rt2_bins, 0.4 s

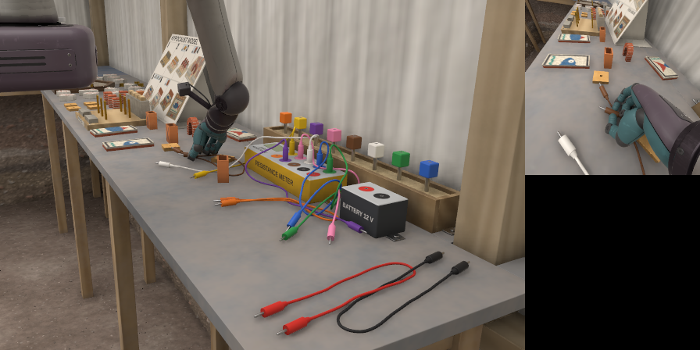R 417 337 -3, -42 21 -88, 43 90 0, 0, tips 18 39 104, 18 60 106, 6 44 69, -10 40 61, -21 40 55. Base. Camera 28 -824 352, 43 85 -31, 89 -45 1

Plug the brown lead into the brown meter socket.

0 129 127 151 120 113 129 255 127 124 131 127 130 132 128 128 126 128 129 125 127 128 126 128 128 128
